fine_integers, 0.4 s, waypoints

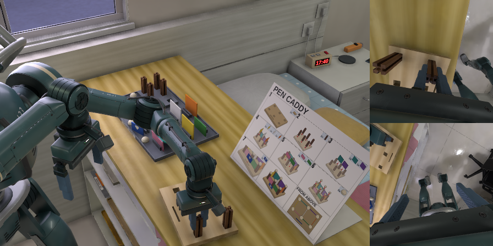R 351 -27 332, 0 0 -100, 0 -100 0, 110. L 561 149 67, 1 -1 -100, -75 -67 0, 20. Base. Camera 799 -563 980, -29 74 -60, 93 37 1
35083,-2737,33155,-31408,10,-15,11000,56051,14895,6706,28626,-12807,226,1960,0,0,0

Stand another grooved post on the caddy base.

35153,-2732,33176,-31409,9,-3,11000,56055,14895,6788,28622,-12808,105,3540,-9,4,5
